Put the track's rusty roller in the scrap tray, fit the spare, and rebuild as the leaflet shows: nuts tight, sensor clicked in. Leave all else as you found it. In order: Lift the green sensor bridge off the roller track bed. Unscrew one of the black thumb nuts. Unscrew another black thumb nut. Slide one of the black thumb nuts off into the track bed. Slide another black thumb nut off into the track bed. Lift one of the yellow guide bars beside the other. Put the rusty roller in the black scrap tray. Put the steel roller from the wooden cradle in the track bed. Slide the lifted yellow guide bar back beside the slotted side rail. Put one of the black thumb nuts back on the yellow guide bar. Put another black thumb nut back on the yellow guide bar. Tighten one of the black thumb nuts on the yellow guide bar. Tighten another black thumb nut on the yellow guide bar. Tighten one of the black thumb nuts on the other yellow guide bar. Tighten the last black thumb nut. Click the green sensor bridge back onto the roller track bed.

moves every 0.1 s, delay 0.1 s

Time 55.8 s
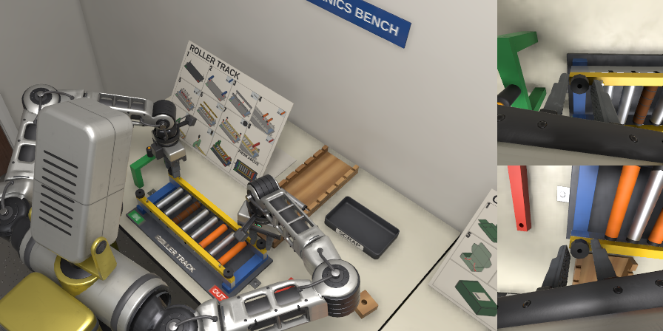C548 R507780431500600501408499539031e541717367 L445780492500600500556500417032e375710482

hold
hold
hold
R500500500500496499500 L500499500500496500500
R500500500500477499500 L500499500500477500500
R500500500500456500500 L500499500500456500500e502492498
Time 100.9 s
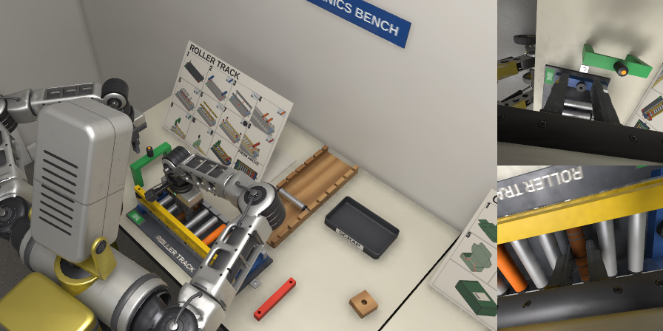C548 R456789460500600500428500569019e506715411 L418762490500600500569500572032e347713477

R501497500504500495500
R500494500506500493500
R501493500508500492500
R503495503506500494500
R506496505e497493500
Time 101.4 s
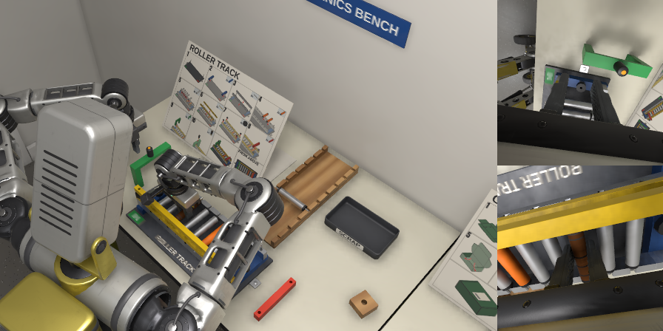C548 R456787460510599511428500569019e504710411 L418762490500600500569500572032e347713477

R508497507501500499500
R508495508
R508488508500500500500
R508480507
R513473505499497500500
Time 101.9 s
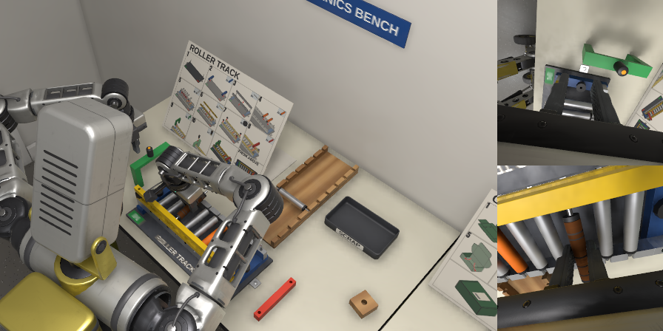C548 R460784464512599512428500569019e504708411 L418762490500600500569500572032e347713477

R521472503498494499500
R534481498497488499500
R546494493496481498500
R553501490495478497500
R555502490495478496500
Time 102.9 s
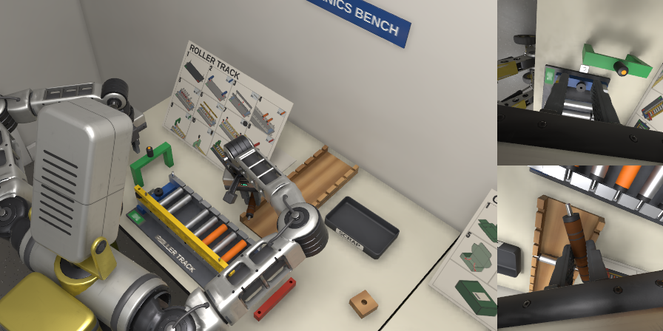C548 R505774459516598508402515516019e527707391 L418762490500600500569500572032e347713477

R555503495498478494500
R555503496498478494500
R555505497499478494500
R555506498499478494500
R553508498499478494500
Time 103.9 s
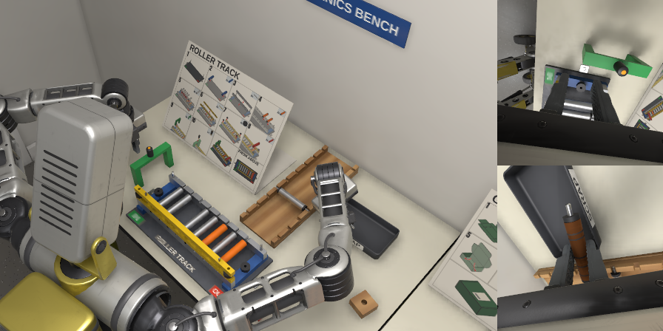C548 R562782457525594522425533443019e538717374 L418762490500600500569500572032e347713477

R523523500501490497500
R512524501501495498500
R504522500
R500517500
R499513500
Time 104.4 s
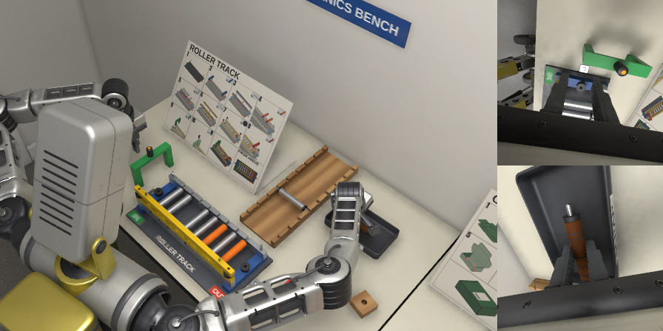C548 R573794457526593528437538432019e539725375 L418762490500600500569500572032e347713477

hold
R500502500
R500499500500499500500
hold
hold
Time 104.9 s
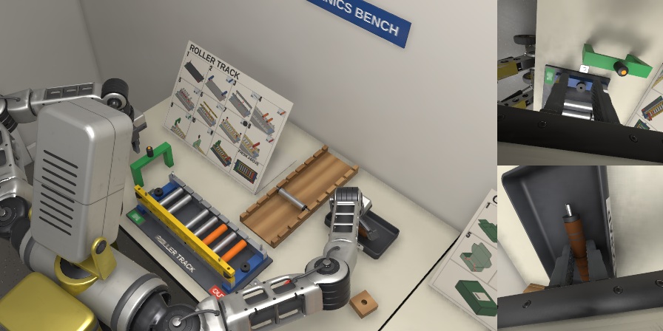C548 R573798457525593528438538431019e539727375 L418762490500600500569500572032e347713477

R500500500500500500514
R500500500500500500511
hold
hold
R500500500
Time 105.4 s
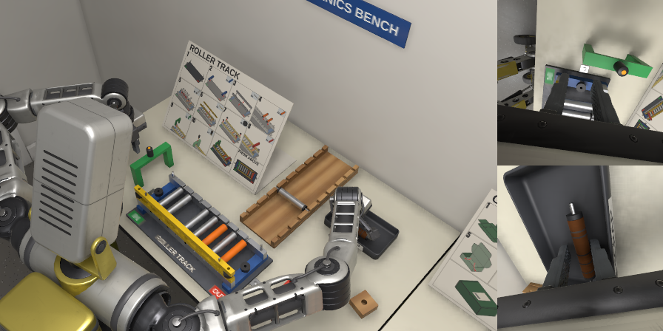C548 R573797457525593528438538431030e539727375 L418762490500600500569500572032e347713477

R500492500
R500482500500501500515e500487499
R497472500499505500500
R492467501498511501500 L500499500
R487472500496525503500
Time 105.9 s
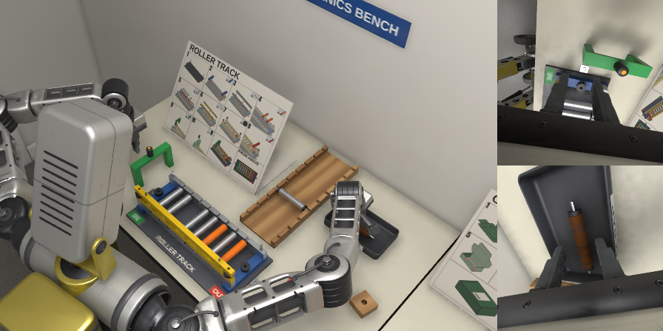C548 R572790457526593526436537433045e538722375 L418762490500600500569500572032e347713477

R483480499493538505500
R479485500493544506500
R476487500494545507500
R474489499495544508500
R473492499496544508500
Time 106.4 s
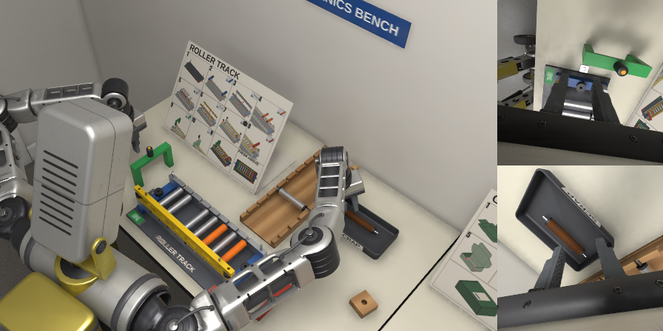C548 R563779457525597498404525486045e531716388 L418762490500600500569500572032e347713477

R471495500498545509500
R470497501500545509500
R470500501502544509500
R471502502503544508500
R474504506504544508500
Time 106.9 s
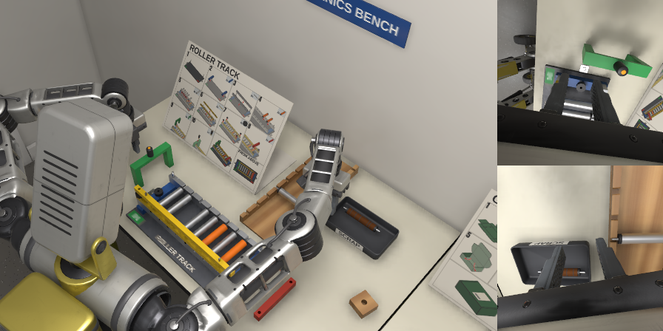C548 R546776456499599485423509563045e525718396 L418762490500600500569500572032e347713477

R477506510505544508500
R481508514506544507500e509499486
R484510519508545505500e510500486
R487510523509545503500e509501488
R490511524509544503500
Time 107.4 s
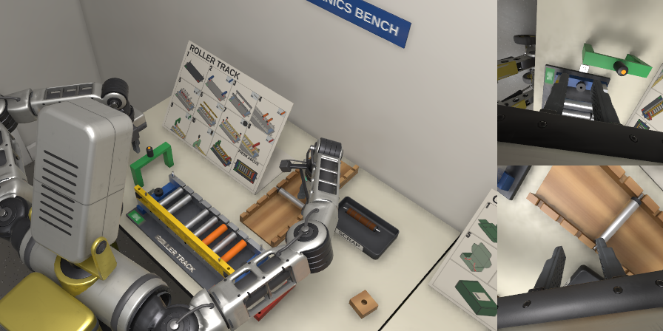C548 R535780463481598505495494600045e530719390 L418762490500600500569500572032e347713477

R493511524509542501500
R495511522508538500500
R496507517506529500500
R498504510504519500500
R499502504502509500500
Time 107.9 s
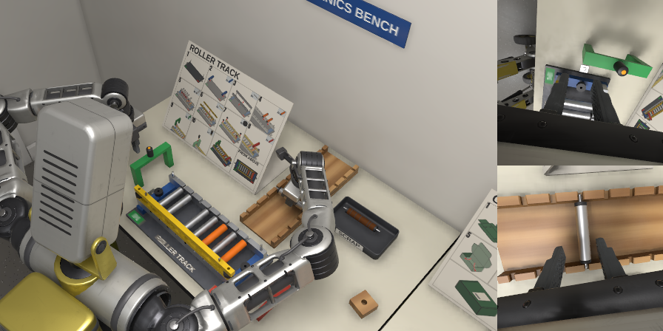C548 R530786475493595531564480574045e532718387 L418762490500600500569500572032e347713477

hold
hold
R500506502
R500512505
R499517507
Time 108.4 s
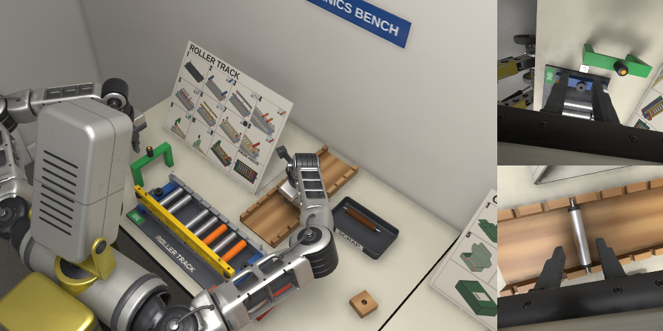C548 R530788476495594533567479571045e531719389 L418762490500600500569500572032e347713477

R499518507500500499500
R499516505
R499512504
hold
hold
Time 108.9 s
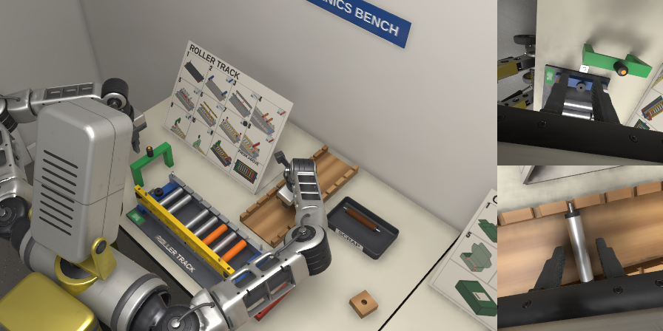C548 R529796479495594533567479571045e529724392 L418762490500600500569500572032e347713477

R500500500
R500500500500500500465
hold
hold
hold
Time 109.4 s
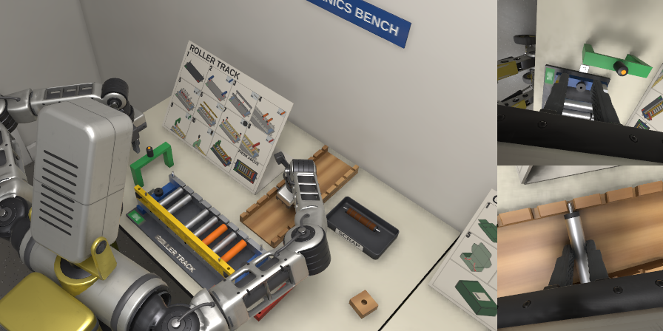C548 R530796479495594533567479571019e529724392 L418762490500600500569500572032e347713477

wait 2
R500491500
R499482500500499500500
R495473498500493501500
R490471494499485501500
R483475490499471502500
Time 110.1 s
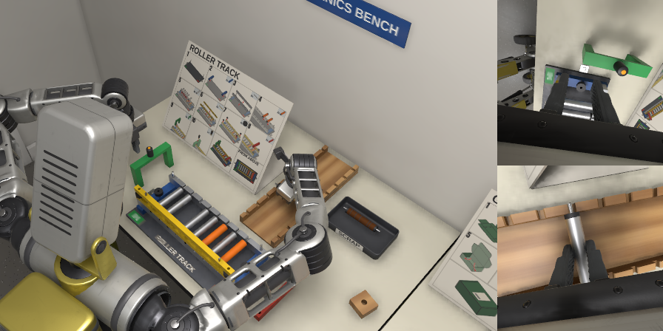C548 R529789479494594532564479574019e530721391 L418762490500600500569500572032e347713477

R477483487499457502500
R474488485498451502500
R473489483498450502500
R473489483497450502500
R475489482497450502500
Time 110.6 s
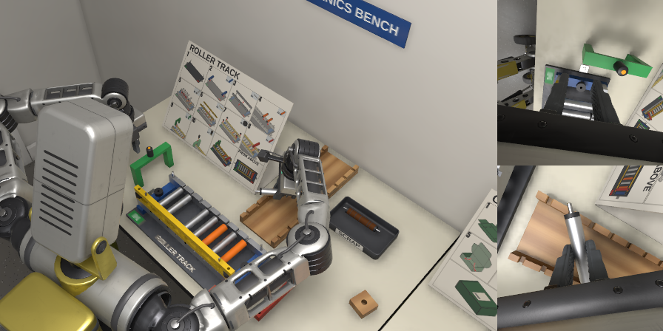C548 R515779470470595512486483598019e528721393 L418762490500600500569500572032e347713477

R476489482497450501500
R477490481497450500500
R478490481497450500500
R480490481497450499500
R481492482498450499500e488490511
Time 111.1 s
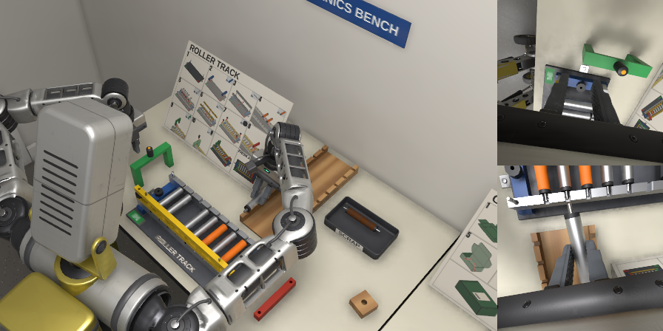C548 R503773460474594477412487547019e521718401 L418762490500600500569500572032e347713477

R481495485498451498500e488489509
R480498492498452498500e484492513
R478500499498452498500e479489515
R477502504499451497500e477487515
R477502506500450497500e478487513
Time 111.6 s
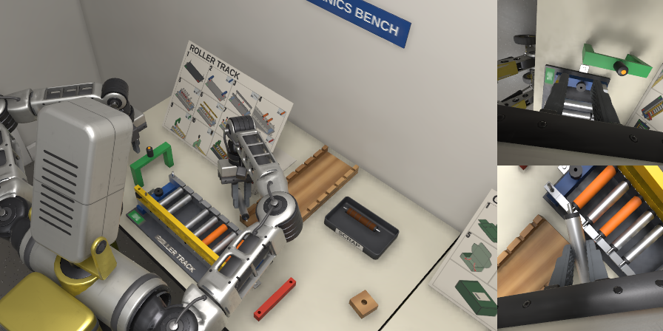C548 R493771455504593464406491466019e514714406 L418762490500600500569500572032e347713477

R476503508500450498500
R475504509500451498500
R474503510501451498500
R473503510502450498500
R473503511502450499500
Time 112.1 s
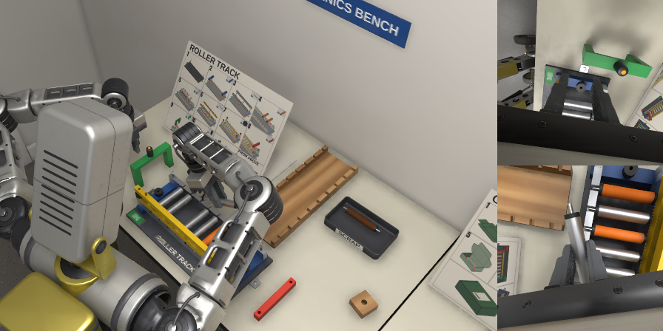C548 R480773459536592485472495404019e504709411 L418762490500600500569500572032e347713477

R472503511502451499500
R472502510503454499500
R473502509503458500500
R480502507501468500500
R487502504501480500500
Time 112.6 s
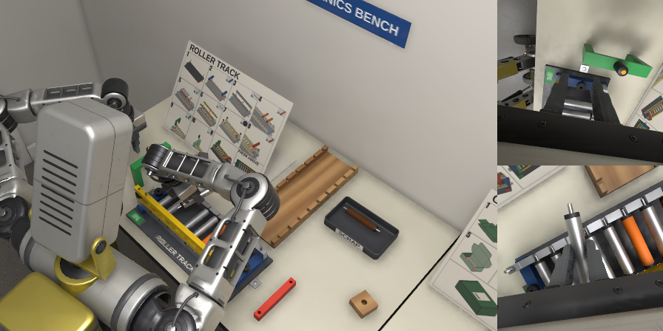C548 R464775464534591523558499418019e503707411 L418762490500600500569500572032e347713477

R494501502500490500500
hold
hold
hold
R499507498
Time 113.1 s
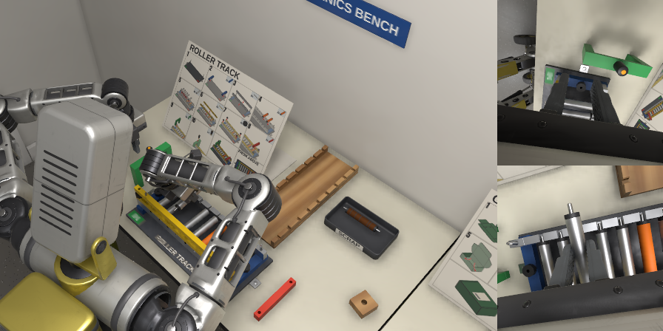C548 R461775465529591530572499431019e504707411 L418762490500600500569500572032e347713477

R498515497501501501500
R497520497
R498521496
R496517495
R494510494
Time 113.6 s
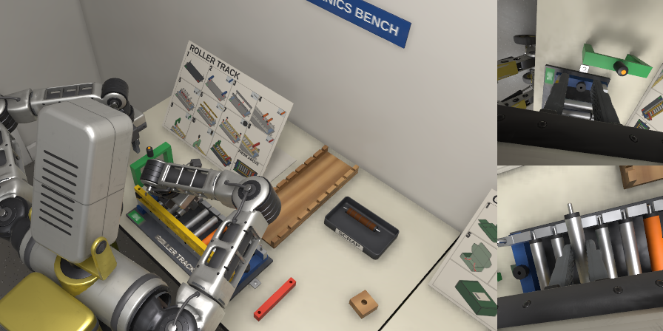C548 R460784464529591530572501430019e503712412 L418762490500600500569500572032e347713477

R494504494
R494502494
R495502494498500501500
R496502496497500502500
R498503498496500504500
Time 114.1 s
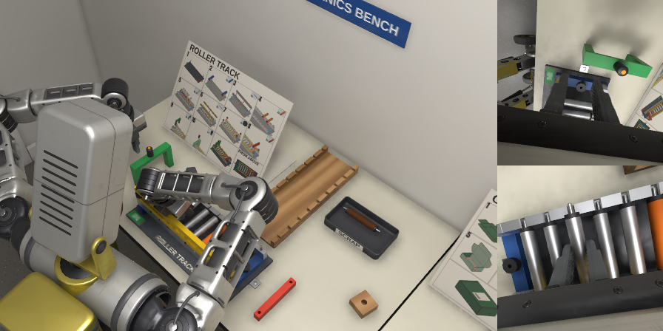C548 R457786461528591529572500430019e502713413 L418762490500600500569500572032e347713477

R499504499495500506500
R499504499495500506500
R499503499496500504500
R500503500497499503500
R500502500497500503500
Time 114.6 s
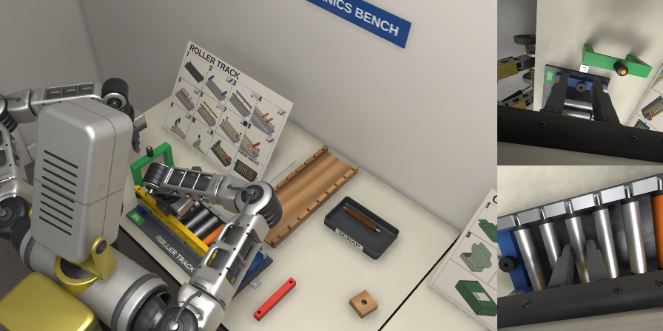C548 R457788460520595522572501430019e505715412 L418762490500600500569500572032e347713477

hold
R501500500499500501500
hold
hold
R500501500500501499515
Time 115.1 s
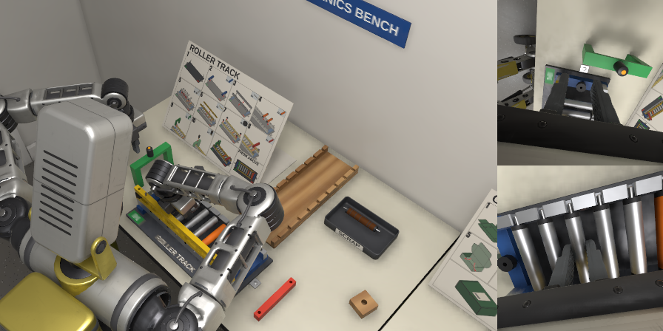C548 R456789460517597519572501431019e506716412 L418762490500600500569500572032e347713477

R500501500500501499508
R500500500500500500500
hold
R500498500
R500492500
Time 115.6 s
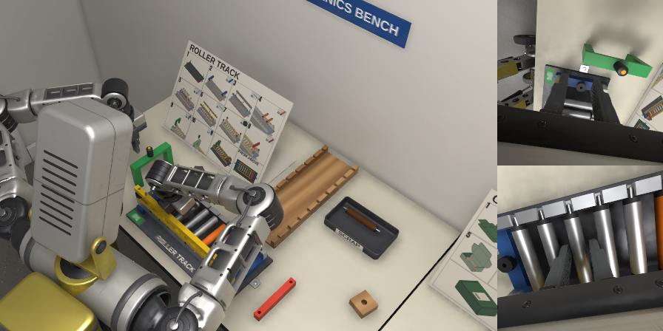C548 R457789460518597519572501430027e505716412 L418762490500600500569500572032e347713477

R500483500
R501470499
R503462496500501500505 L501500499
R512469486499505501500 L505501494
R521480475497509503500 L510502486e508494502
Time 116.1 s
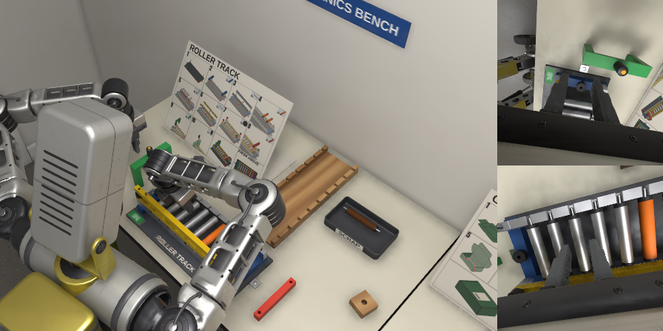C548 R457777460518597519571501430032e507710410 L418762490500600500569500572032e347713477

R529488466496511504500 L519504475
R534491461496513504500 L525505466
R536492459496514504500e535494461 L529506461
R535492459497514505500e532495457 L531506459
R535492459497514505500 L531507457
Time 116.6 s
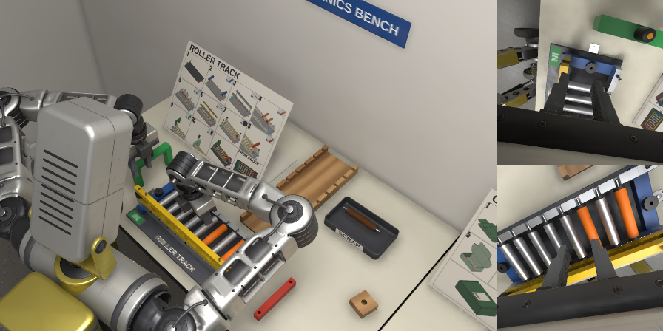C548 R473769442514599510555501416032e524706394 L429764476500600500569500572032e357710479

R535492459497514505500 L531507457e542491503
R535492459497515505500 L532506457
R535492459497514505500 L531506458
R533492461497513505500 L529506460
R529493466498512505500 L527505465
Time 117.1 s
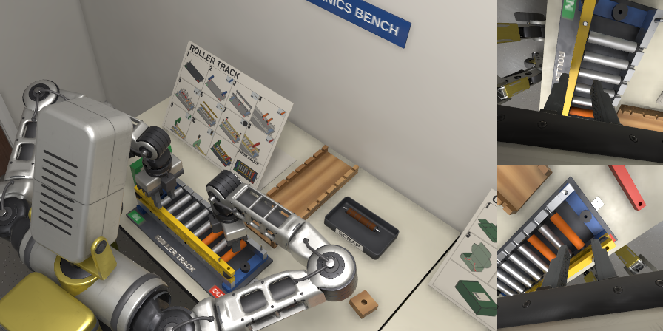C548 R494764418505600502529501404032e541709360 L448768450499600500569500572032e386705481

R522495475499509503500 L520504474
R514497484499506502500 L512503483
R507498493 L505501492
hold
R500500500
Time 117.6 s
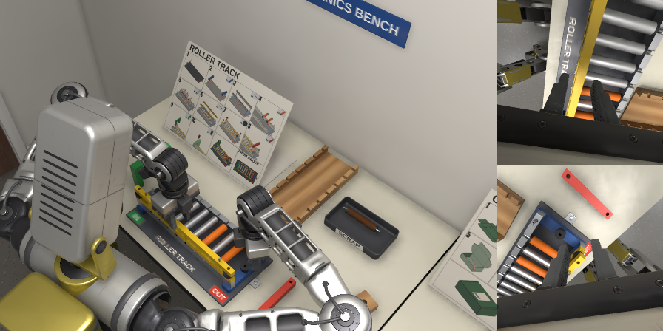C548 R503762408500600501517501401032e542712347 L456770440500600500569500572032e395705479

hold
L500501500
L500505501
L500509501
L500512501e502502500
L501514501
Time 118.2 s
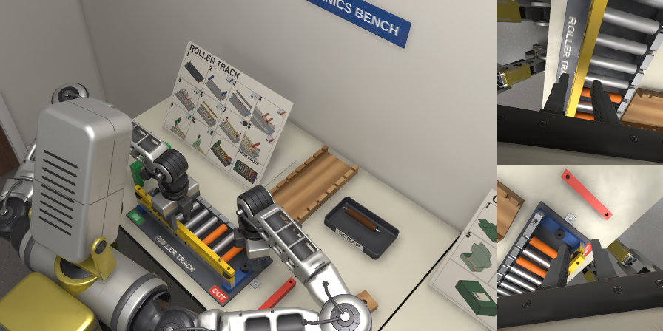C548 R503762408500600500517500401032e542712347 L456772440500600500569500572032e396706479

L501513500
L500510500
hold
L500501500
L500500500500500500475
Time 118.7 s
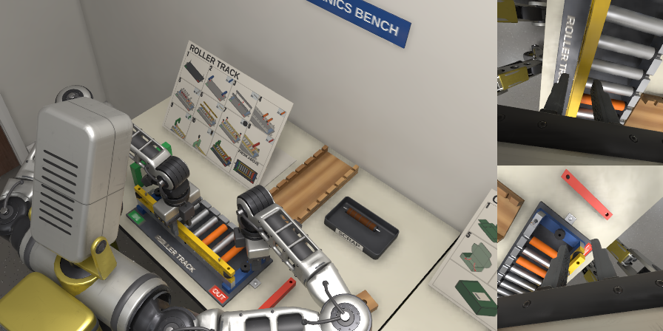C548 R503762408500600500517500401032e542712347 L456777440500600500569500572032e397708479

hold
hold
hold
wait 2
L502496503
L506493506
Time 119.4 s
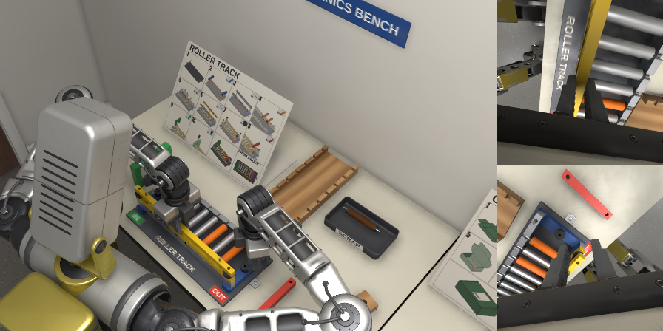C548 R503762408500600500517500401032e542712347 L456777440500600500569500572013e397708479

L514495514
L522499522
L528500528
L531500531
L529500529
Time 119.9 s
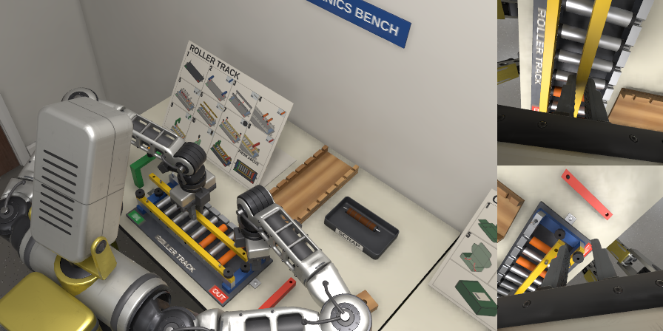C548 R503762408500600500517500401032e542712347 L467776451499600499569501572013e400710479

L524501525
L516503516
L508505508
L503504503
hold
